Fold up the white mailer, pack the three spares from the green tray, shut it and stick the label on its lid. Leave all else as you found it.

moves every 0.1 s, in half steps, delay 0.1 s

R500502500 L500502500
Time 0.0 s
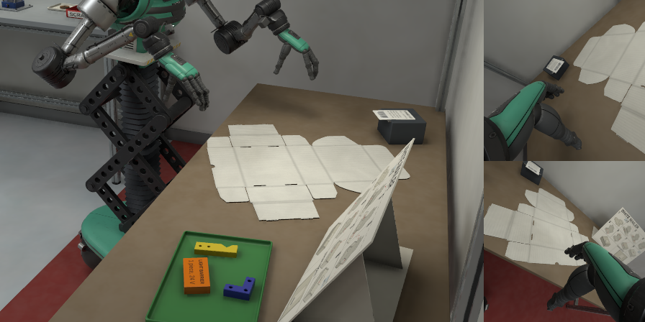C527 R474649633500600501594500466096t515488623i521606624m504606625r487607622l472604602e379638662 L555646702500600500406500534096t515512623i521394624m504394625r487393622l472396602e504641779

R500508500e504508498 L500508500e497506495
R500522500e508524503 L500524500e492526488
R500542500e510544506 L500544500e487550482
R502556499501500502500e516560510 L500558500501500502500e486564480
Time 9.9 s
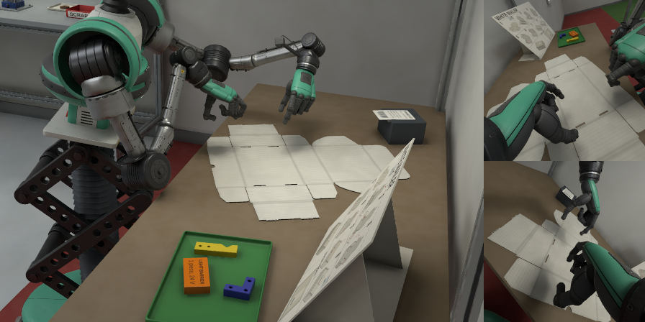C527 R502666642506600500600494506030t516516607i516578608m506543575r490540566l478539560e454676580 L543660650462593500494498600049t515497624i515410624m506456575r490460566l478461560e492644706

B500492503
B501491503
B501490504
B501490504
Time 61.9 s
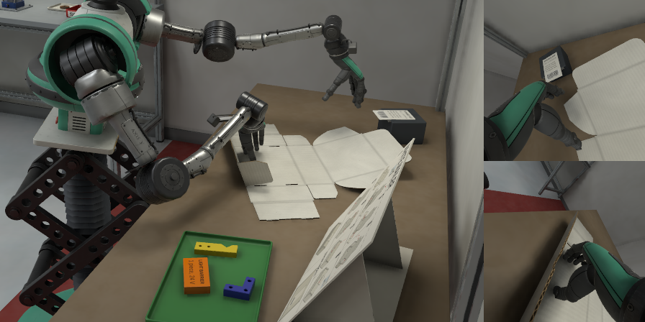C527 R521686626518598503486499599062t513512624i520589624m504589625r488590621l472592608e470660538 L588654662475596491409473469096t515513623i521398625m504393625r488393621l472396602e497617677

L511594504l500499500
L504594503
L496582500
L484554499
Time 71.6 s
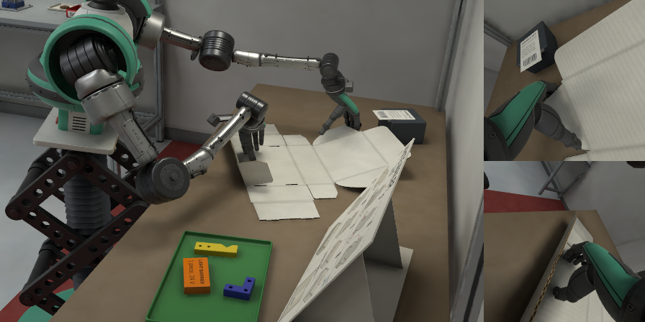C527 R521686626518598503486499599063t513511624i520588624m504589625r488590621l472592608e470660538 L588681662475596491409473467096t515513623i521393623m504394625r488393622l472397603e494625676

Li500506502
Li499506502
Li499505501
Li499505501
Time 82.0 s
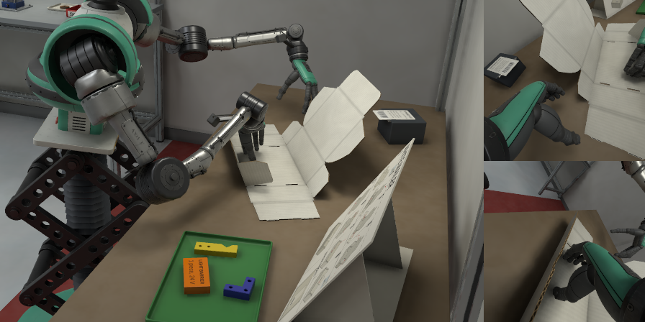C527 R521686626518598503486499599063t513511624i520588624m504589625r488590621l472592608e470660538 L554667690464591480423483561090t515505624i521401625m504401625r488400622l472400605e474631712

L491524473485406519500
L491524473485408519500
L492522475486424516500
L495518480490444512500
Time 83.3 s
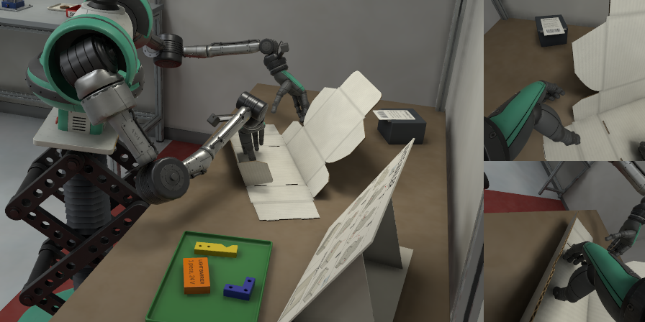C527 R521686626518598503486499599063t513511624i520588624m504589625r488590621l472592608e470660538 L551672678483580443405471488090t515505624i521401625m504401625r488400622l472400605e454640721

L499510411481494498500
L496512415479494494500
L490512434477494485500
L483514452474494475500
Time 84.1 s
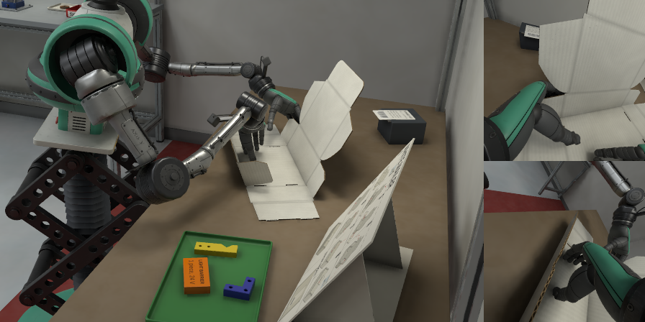C527 R521686626518598503486499599064t513510624i520588624m504589625r488590621l472592608e470660538 L547674655503562421401489487090t515505624i521401625m504401625r488400622l472400605e442651717

L486526498498500454500
L486526498502500454500
L488526499504500462500r499500500
L490526498502500472500i499500500
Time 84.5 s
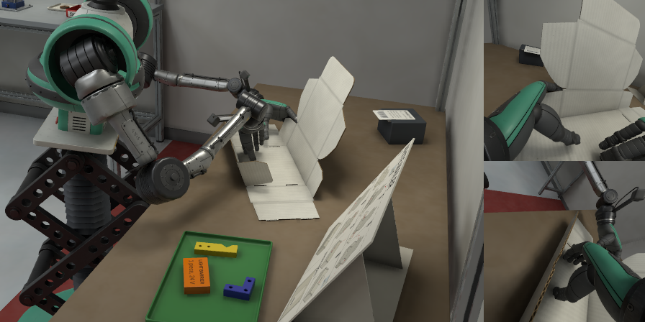C527 R521686626518598503486499599063t513510624i520588624m504589625r488590621l472592608e470660538 L545677653522555419403520488090t515505624i522400625m504401625r488400622l472400605e431655715

L497518499502500486500
hold
L502510499500500500500i499502500r500501500
L502510499
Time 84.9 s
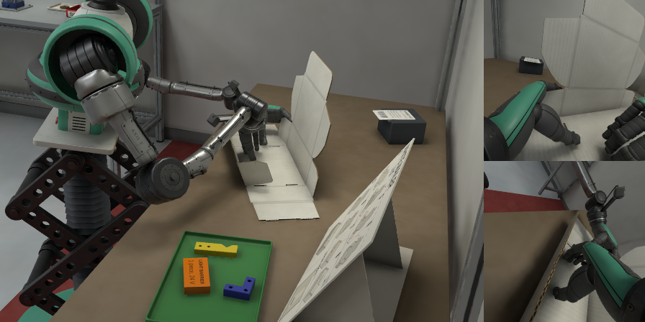C527 R521686626518598503486499599063t513510624i520588624m504589625r488590621l472592608e470660538 L543679654529553420406533488090t515505624i521399625m504401625r487400622l472400605e427658712

Li499502500
Li499502501
L504512498
L504518498r501500499
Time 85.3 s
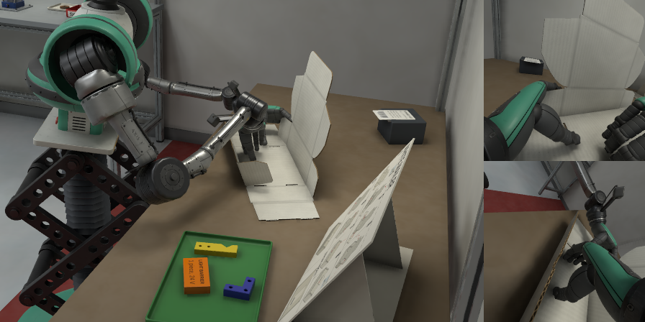C527 R521686626518598503486499599063t513510624i520588624m504589625r488590621l472592608e470660538 L543679654530553420407533487090t515505624i521400625m504401625r487401622l472400605e426658711

L502524499
L502528499i499503501
L501530497r500499500
L501532497t497501500
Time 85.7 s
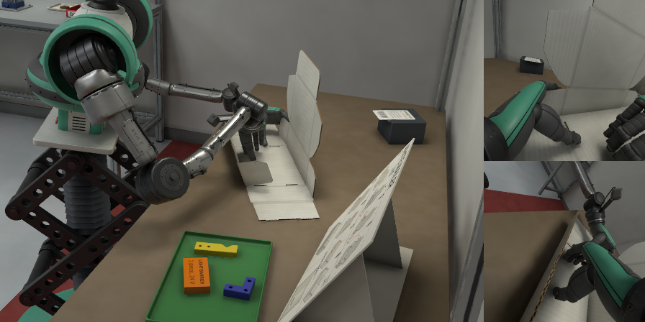C527 R521686626518598503486499599063t513510624i520588624m504589625r488590621l472592608e470660538 L544680654530552420407534487089t517505624i521401626m504401625r488401621l472400605e426659710

L500534496
L502536495t493502500
R504538494 L502538495t492503499i500501500
L501538493t490503499
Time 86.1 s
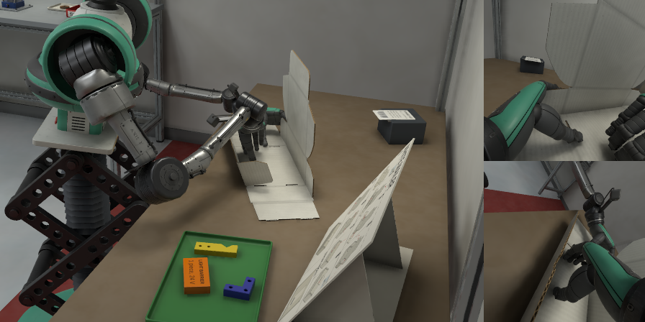C527 R521686626519598503486499599063t512510624i520588624m504589625r488590621l472592608e470660538 L544681654530553421407534488088t521504625i521402626m504401625r488400621l472400605e427659710

L501538493t487504498
L500540491t486504498
Lt484505498i500500499
Lt482505498
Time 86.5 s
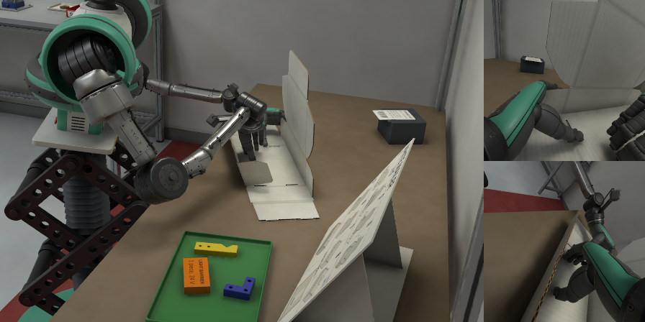C527 R520686626519598503486499599063t512510624i519588624m504589625r488590621l472592608e470660538 L544681654530554421407534487087t523504625i521402626m504401625r488400621l472400605e427659710

Lt481505497
L502538490t479506496i500499500
Lt478507496
Lt477507496
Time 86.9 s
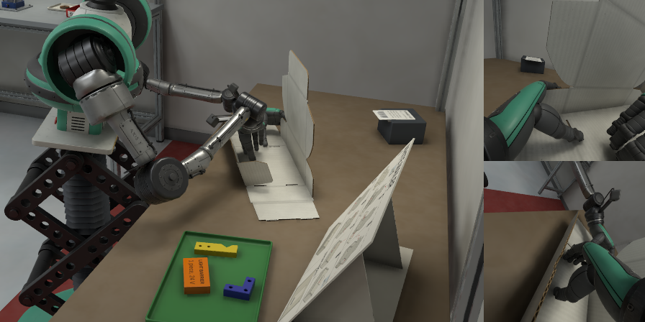C527 R520686626519598503486499599063t512510624i519588624m504589625r488590621l472592608e470660538 L543681654530554421407534487087t523503625i521401625m504401625r488400621l472400605e427659710

Lt475507496
L507508501500500500500t474507495
L504510500498502501500t474507495i499500501
L502512499t475508494
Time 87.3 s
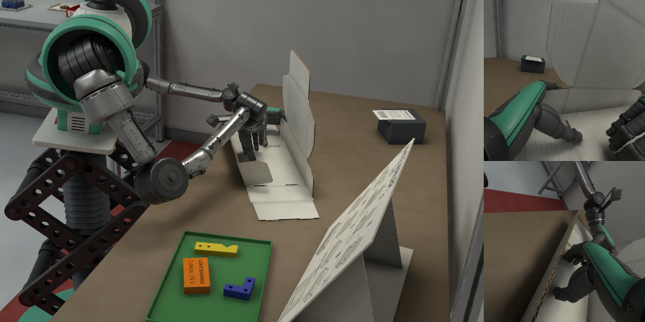C527 R520686626519598503486499599063t512511624i519589624m504589625r488590621l472592608e470660538 L544680655530554422406533487089t518505625i521401625m504401625r488400621l472400605e427658711

L499514498497504499500t477505494
L502510499i500502500
L509512500
L514514502
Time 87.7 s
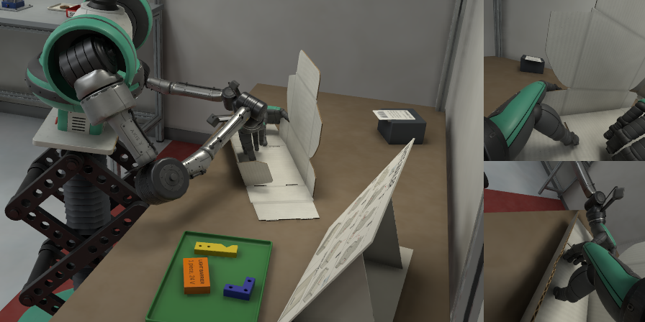C527 R521686626518598503486499599063t512511624i520589624m504589625r488590621l472592608e470660537 L544679654529552420406532486090t512506624i520401626m504401625r488400621l472400605e427659711

L512518503i501500500
L509520505t482502496
L506522504
Lt483499497
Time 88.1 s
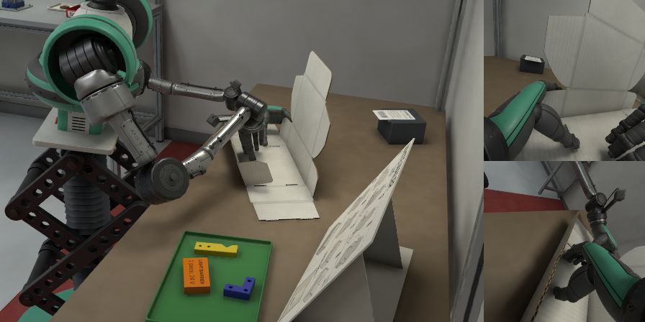C527 R521686626518598503486499599063t512511624i520589624m504589625r488590621l472592608e470660538 L545679654529552419406532486094t512510623i521401625m504401625r488400621l472400605e428659711

Lt483498497
Lt484497498
Lt484496498
L504522503t484496499
L503528501t484495499i499500500
L504532500t484495499
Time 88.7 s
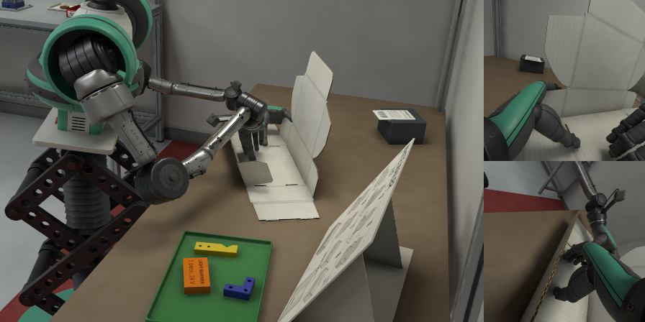C527 R521686626518598503486499599063t512511624i520589624m504589625r488590621l472592608e470660538 L545679654529552419406531487094t514510623i522401625m504401625r488400621l472400605e428659711

L504534498t484494499
L504536498i499501500
L503536496t482493498
L505536496
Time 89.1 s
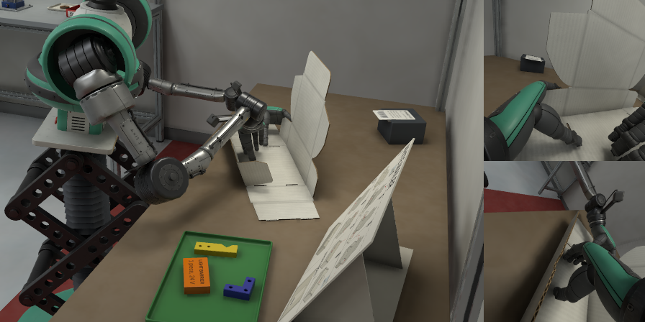C527 R520686626519598503486499599063t512510624i519588624m504589625r488590621l472592608e470660538 L545680655528552420406531487093t518508624i521400625m504401625r488400621l472400605e428659710

L504536494t479493498
L504538494t478492498
Lt476491498
Lt475491498
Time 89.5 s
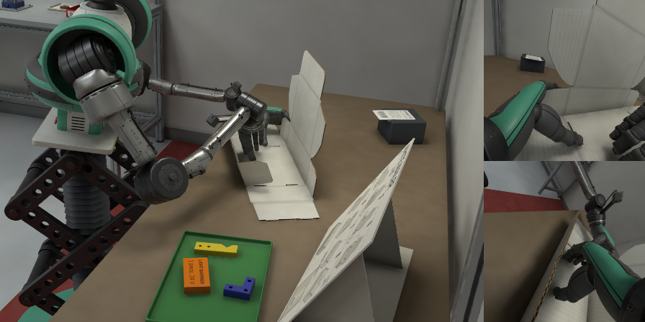C527 R520686626519598503486499599063t512510624i519588624m504589625r488590621l472592608e470660538 L545681655528553420406531488093t520508624i521400625m504401625r488400621l472400605e428659710

Lt474490498
L505538493t473490498i500502500
Li500502501
Lt472489498
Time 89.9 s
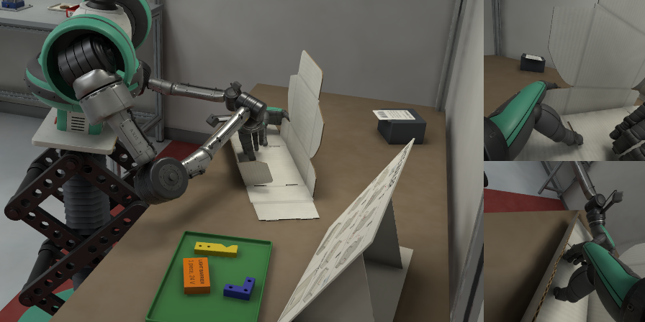C527 R520686626519598503486499599063t512511624i519588624m504589625r488590621l472592608e470660538 L545681655528553420406531488092t520508624i521401625m504401625r488400621l472400605e428659710

hold
Li500501500
R505536493
R505522493 Lt471489497
R508498489490502503500 Lt471488497
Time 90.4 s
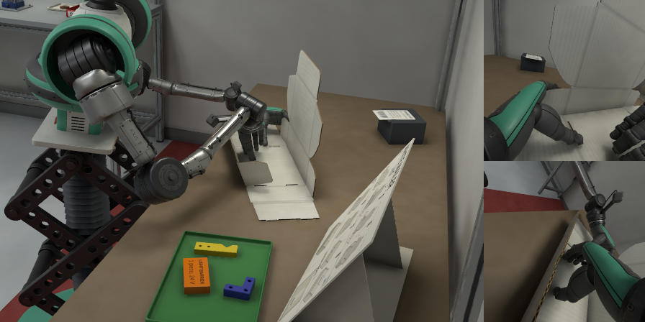C527 R520686626519598503486499599063t512511624i519588624m504589625r488590621l472592608e470660537 L545681655528553420406531488091t520507624i521402626m504401625r488400621l472400605e428659711

R517454480489502505500 Li500499500
R526408467492504506500t501497500m500501500
R539392443498508510500t500498500 Lt470487498
R546410417500516513500
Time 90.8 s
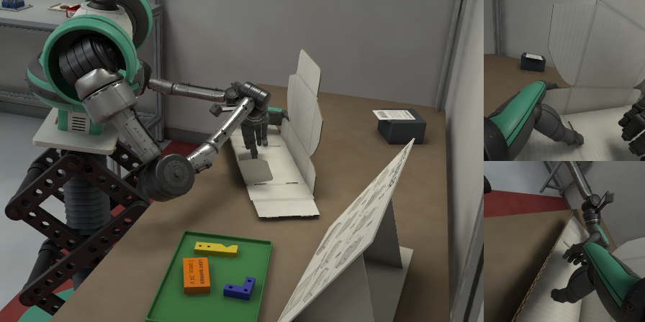C527 R522677622516599499488503599069t515505624i521590625m504589625r488590621l472592608e474657537 L545681656528552419406530487092t521508624i521400625m504401625r488400621l472400605e428659711

R552440383501528520500 Lt471487498
R551466359501540524500 Lt471487498
R552488346509558531500 Li500501500
R551502344516572537500 Lt471486498
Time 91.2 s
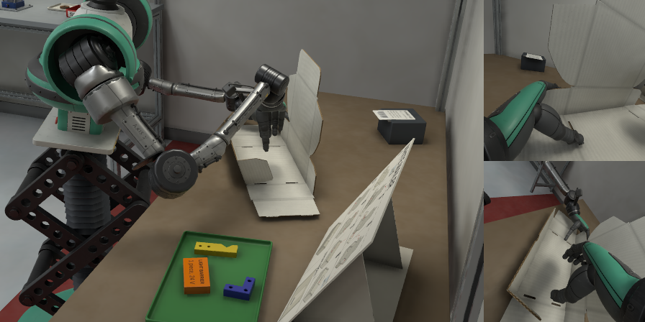C527 R530662601505600498505502600071t515504624i521590625m504590625r488590621l472592608e476651527 L545681656528552419406530487092t521508624i521400625m504401625r488400621l472400605e428659711

R548514352522582540500
R547524368526586539500e440510456
R551538399528590535500 Lt471486498
R556550428528592531500
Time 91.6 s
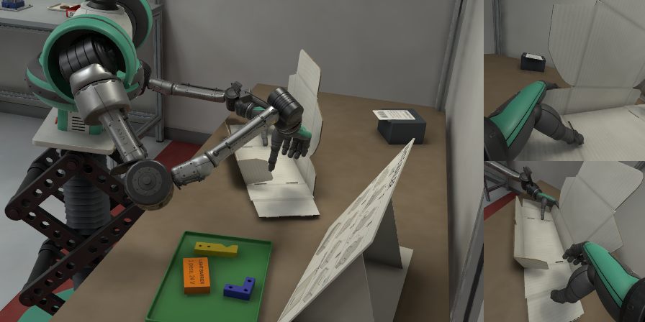C527 R538662572483597517556495583071t515504624i521590625m504590625r488590621l472592608e465651515 L545681656528552419406530487092t521507624i521401625m504401625r488400621l472400605e428659711

R559558458528592526500
R558562478528588520500 Lt471485498
R547552492520568515500
R534538497514546511500
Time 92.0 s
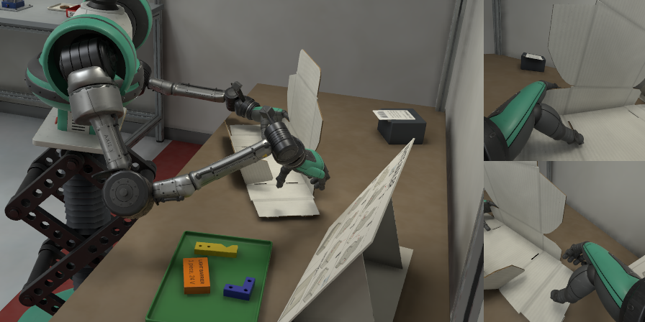C527 R548671562486587547594498533071t515504624i521590625m504590625r488590621l472592608e455657516 L545681656528552419406530487091t521507624i521401625m504401625r488400621l472400605e428659710

R522522500507524505500
hold
hold
hold
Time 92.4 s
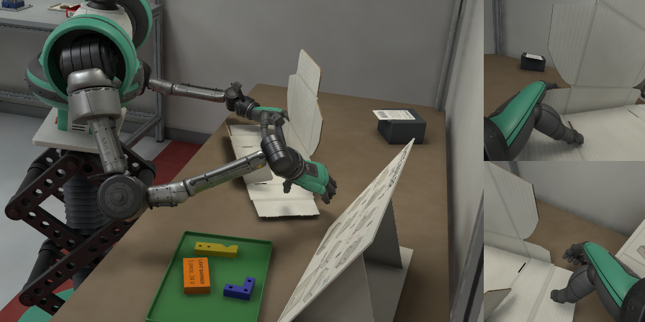C527 R552675562493583555599501512071t515504624i521590625m504590625r488590621l472592608e452660518 L545681656528552419406530487091t521507624i521401625m504401625r488400621l472400605e428659711

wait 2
R510510502
R512512501 Lt472484497
hold
Lt472484498
